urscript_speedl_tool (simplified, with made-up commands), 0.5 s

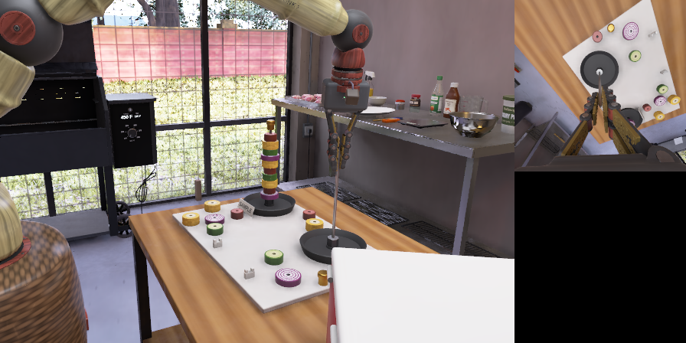R 184 252 939, -1 99 13, -100 -1 -1, 7. Camera 487, 0 29 96, 100 -1 0

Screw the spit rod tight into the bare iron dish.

speedl(in_tool([0.010, -0.009, -0.002, 0.27, 0.00, 2.05]), a=5)
rq_move(242)
